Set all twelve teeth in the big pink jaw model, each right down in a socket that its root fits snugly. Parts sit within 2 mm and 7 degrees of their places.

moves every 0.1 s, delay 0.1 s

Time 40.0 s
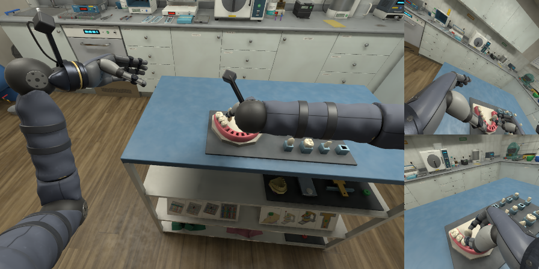C546 R525594371459574552577498564008t515530624i515560626m506545562r490543556l478542551e600550303 L461556366592535517520495402096t515512623i521394624m504394625r487393622l472396602e418609294

R500502500
hold
hold
R500505500
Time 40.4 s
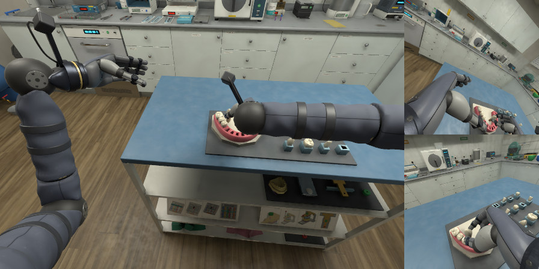C546 R525595371459574552577498564008t515530624i515560626m506545562r490543556l478542551e600550303 L461556366592535517520495402096t515512623i521394624m504394625r487393622l472396602e418609294

R501511499
R501516499
R501517500
R500516500
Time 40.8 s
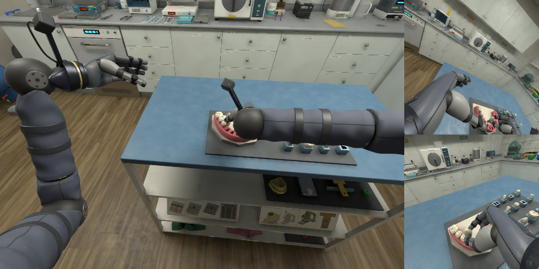C546 R525601371459575552577498564008t515530624i515560626m506545562r490543556l478542551e600554303 L461556366592535517520495402096t515512623i521394624m504394625r487393622l472396602e418609294

R499514500e498505501
R499514500
R500514500
R501514500
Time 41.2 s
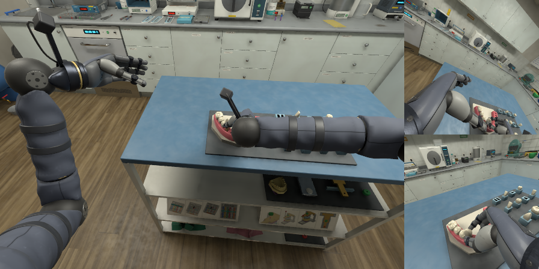C546 R525606371459574552577498564008t515530624i515560626m506545562r490543556l478542551e599556303 L461556366592535517520495402096t515512623i521394624m504394625r487393622l472396602e418609294

R501512500t501509497i501492497
R501509500t500503499i500497499
R500506500t500499500i500501500
R500503500t500498500i500502500
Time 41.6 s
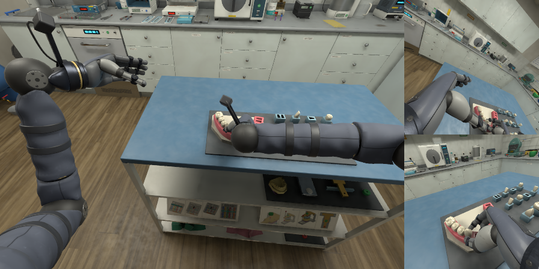C546 R525611371459574552577498564009t515529624i515561626m506545562r490543556l478542551e599559303 L461556366592535517520495402096t515512623i521394624m504394625r487393622l472396602e418609294

Rt500497500i500503500
Rt500496500i499504500
Rt500494500i499507500m500499505r500500503l501498502
Rt500498500m500497506r500499504l501497503
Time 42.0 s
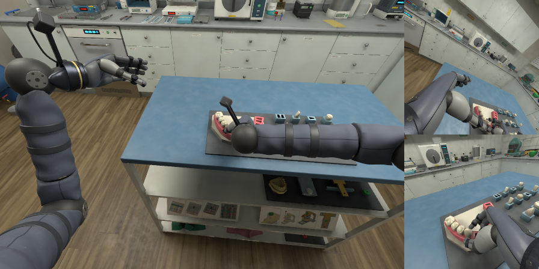C546 R525611371459574552577498564016t515525624i515566626m506545563r490543556l478541551e599559303 L461556366592535517520495402096t515512623i521394624m504394625r487393622l472396602e418609294

Rm500500506r500498507l500499504
R500499500i500501500m500500503r500499504l500499503
R500494500m500500502r499500504l500500502
R500487500m500500502r500500502l500500502e502491500
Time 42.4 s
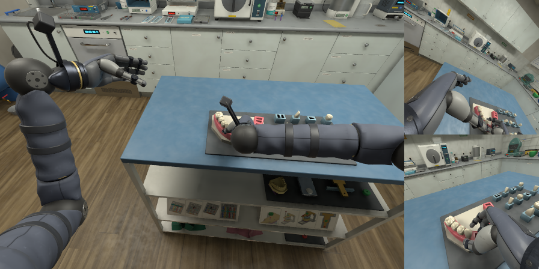C546 R525611371459574552577498564018t515524624i515570626m506544569r490541563l478539556e599559303 L461556366592535517520495402096t515512623i521394624m504394625r487393622l472396602e418609294

R501478500m500500502r500500502e503484500
R502472500i500497500m500500505r500499503l501500504
R508474500500502500500t500505499i501493499m500500504r500499501l501500502
R517481499500504500500t500502500i500497500r500499501l501500502
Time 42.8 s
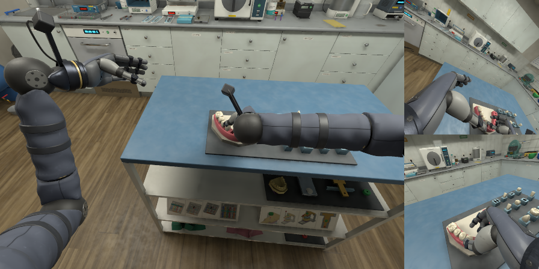C546 R527600371459574553578498563015t515525624i515568626m506543573r490540566l479539559e601553302 L461555366592535517520495402096t515512623i521394624m504394625r487393622l472396602e418609294

R531490500499507500500e516491490
R542495500498510499500
R549498500498511499500
R552500500498512499500e524498482
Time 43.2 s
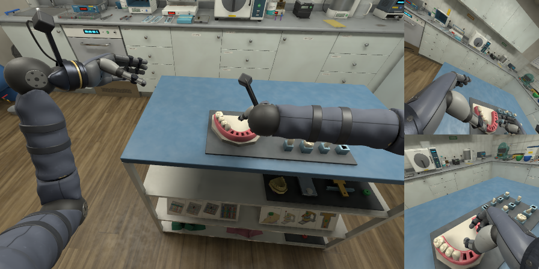C546 R543597372467576556585498552014t515526624i515567626m506543574r490540566l479539559e609550297 L461555366592535517520495402096t515512623i521394624m504394625r487393622l472396602e418609294

R553500500498512499500e523497481
R552499500498512499500e519497481
R552500500498512500500e518499481
R553500500498512500500e516498482
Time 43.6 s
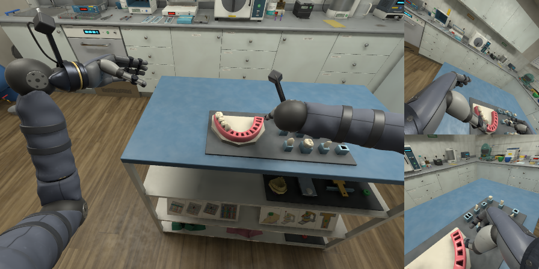C546 R563598372476578559592499539014t515526624i515567626m506543574r490540566l479539559e616550291 L461556366592535517520495402096t515512623i521394624m504394625r487393622l472396602e418609294

R553500500498512499500e516499482
R552499500498512499500e514499483
R552500500498513500500e511499485
R553499501498513500500e510499486
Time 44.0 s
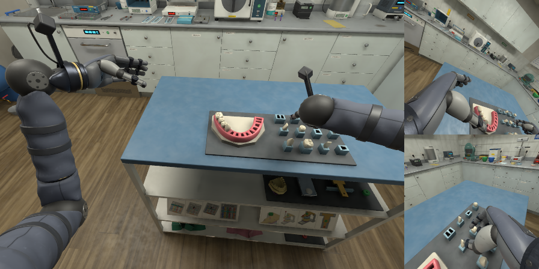C546 R589598372489580560598500519014t515526624i515567626m506543574r490540566l479539559e624550281 L461556366592535517520495402096t515512623i521394624m504394625r487393622l472396602e418609294

R553499501498512500500e508498488
R552500501497512500500e508498488
R551500500497512500500e506500491
R548500500498511500500e505501492
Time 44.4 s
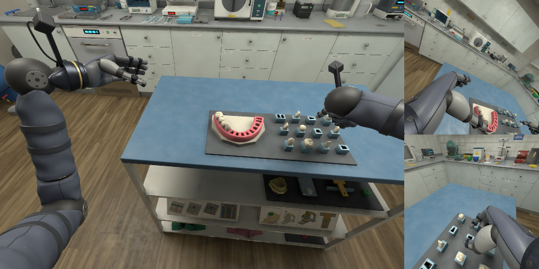C546 R609598372498582558600500504014t515526624i515567626m506543574r490540566l479539559e627549277 L461556366592535517520495402096t515512623i521394624m504394625r487393622l472396602e418609294

R539503500499509500500e503502495
R529509500499507500500e501501498
R517516500499504499500e500504501
R507520500
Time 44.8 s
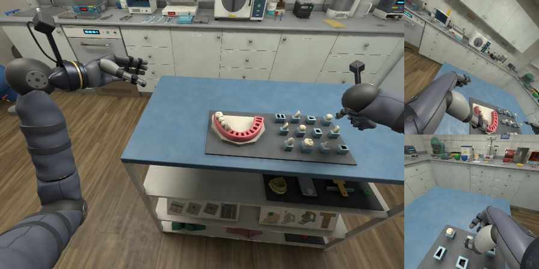C546 R625600372504583556600501492014t515526624i515567626m506543574r490540566l479539559e628549274 L461556366592535517520495402096t515512623i521394624m504394625r487393622l472396602e418609294

R502518500500501500500
R500512500
R500506500
hold
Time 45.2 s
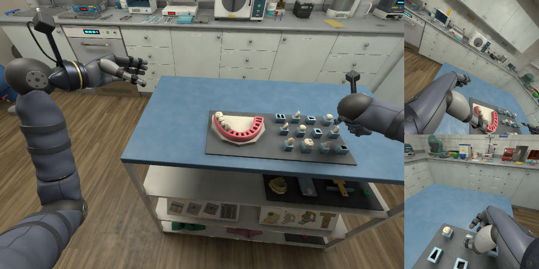C546 R626607372505583556600500490014t515526624i515567626m506543574r490540566l479539559e628552275 L461556366592535517520495402096t515512623i521394624m504394625r487393622l472396602e418609294

hold
hold
R499506500
R500513501
R500517500
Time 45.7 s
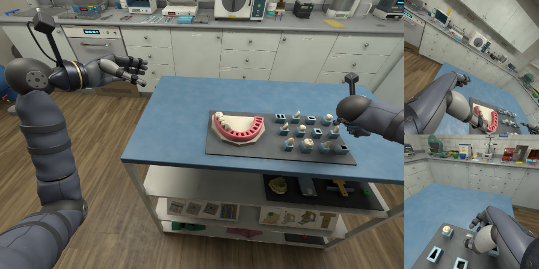C546 R626610373505583556600500490014t515526624i515567626m506543574r490540566l479539559e628553276 L461556366592535517520495402096t515512623i521394624m504394625r487393622l472396602e418609294

R500516500t500504500i500494500
R499513500i500493500
R500510500t500504500i501493499
Rt500504500i501492499
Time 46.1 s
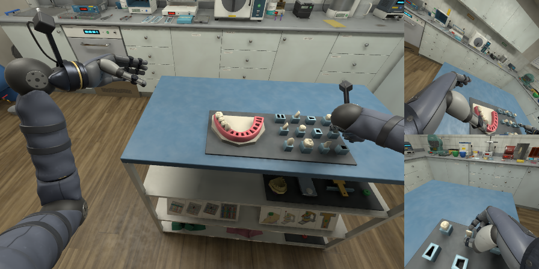C546 R626615373505583556600500491008t515529624i515562626m506543574r490540566l479539559e627555276 L461556366592535517520495402096t515512623i521394624m504394625r487393622l472396602e418609294

Rt500504500i501494500
Rt500504500i500501500
Rt500504499i500497499
Rt501508498i501492497m500500498r500501498l500500498
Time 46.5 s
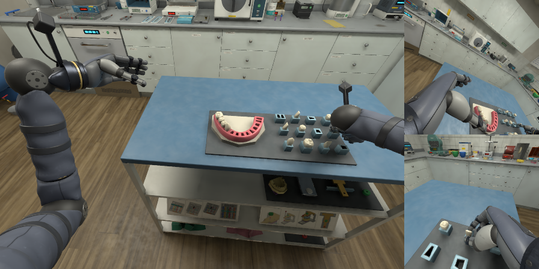C546 R626615373505583556600500491005t515532625i516559626m506543574r490540566l479539559e627556276 L461556366592535517520495402096t515512623i521394624m504394625r487393622l472396602e418609294

Ri501490497m500500497r500500497
Rt501508497i502490496m500500497l501500497
Rm500500497r500500497
R499500500m500500497r500500497l501500498
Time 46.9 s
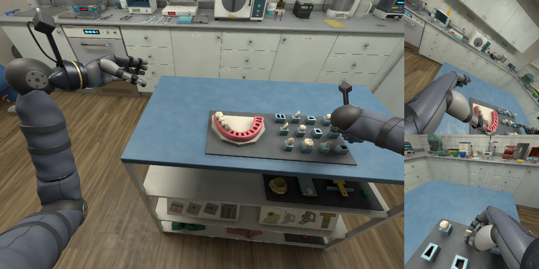C546 R626616373505583556600500490004t515532624i516558625m506544571r490540563l479539557e627556276 L461556366592535517520495402096t515512623i521394624m504394625r487393622l472396602e418609294

R499494500t500506498i501494498m500500497r500500497l500500498
R499486500t500503499i500497499m500500497r500500497l500500498
R500475500m500500497r500501498l500501498e502489498
R499467500m500500499l500501499e503484497
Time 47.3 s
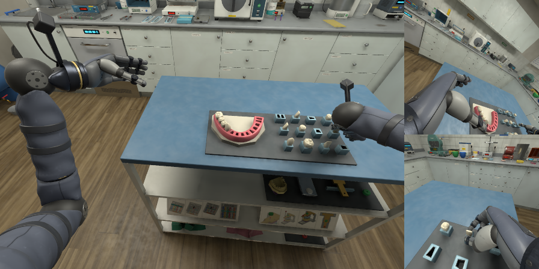C546 R626612372505583556600500490004t515532624i516558625m506544567r490540560l479540554e627555276 L461556366592535517520495402096t515512623i521394624m504394625r487393622l472396602e418609294

R494464499500498500500r499502500l500501500
R486466499500495500500
R472472499500491499500
R460482498500487499500
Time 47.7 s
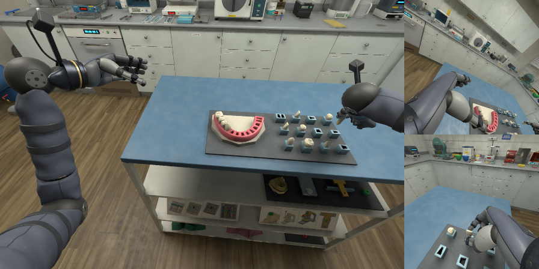C546 R622597372502583556600500495005t515532624i516558625m507544567r490542559l479541554e628549274 L461555366592535517520495402096t515512623i521394624m504394625r487393622l472396602e418609294

R451490498501484499500e498495503
R447497498501483500500e496496506
R445500498500483500500e495497508
R445500498500482500500e494499509
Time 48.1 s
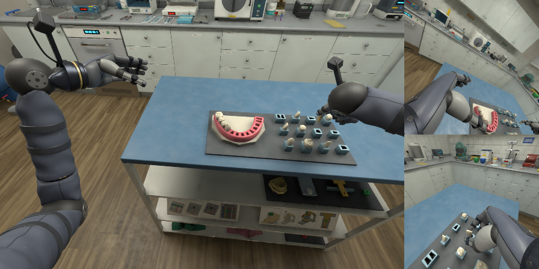C546 R600594371490582556598499518005t515532624i516558625m507544567r490542560l479541554e628547275 L461556366592535517520495402096t515512623i521394624m504394625r487393622l472396602e418609294

R445499498501482499500e493501511
R445500498501482499500e491500513
R445500498501482500500e490499514
R445501498500482500500i500496499m500500501e489500515
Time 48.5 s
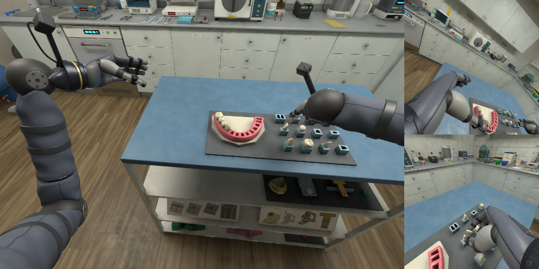C546 R573594370475582552589497546005t515532624i516558625m507544567r490542560l479541554e623547282 L461556366592535517520495402096t515512623i521394624m504394625r487393622l472396602e418609294

R445500498500483499500r500500501e487499517
R445500498500482499500e483499519
R445500498500482499500e482500519
R446499499501483499500e481499519
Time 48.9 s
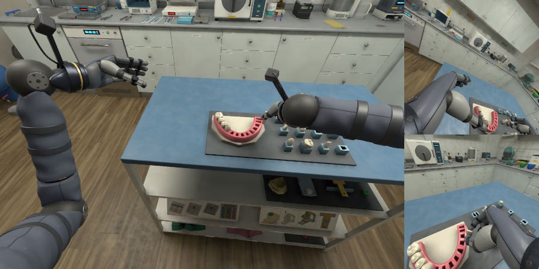C546 R549594369464583544573496568004t515532624i516558625m507544568r490542560l479541554e616547290 L461556366592535517520495402096t515512623i521394624m504394625r487393622l472396602e418609294

R451499499501485500500e482499517
R458500499500486500500e484500514
R470499499500490500500e488499510
R483500499500494500500
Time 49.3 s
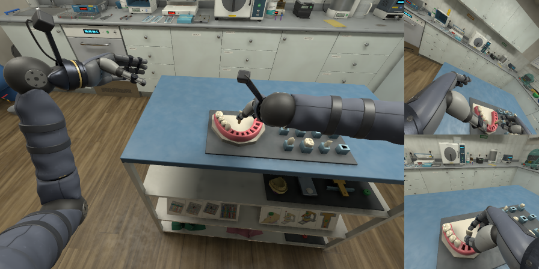C546 R531593368457583536559495581004t515532624i516558625m507544568r490542560l479541554e609545296 L461555366592535517520495402096t515512623i521394624m504394625r487393622l472396602e418608294

R493501499
R498502500500499500500
R500502500
hold
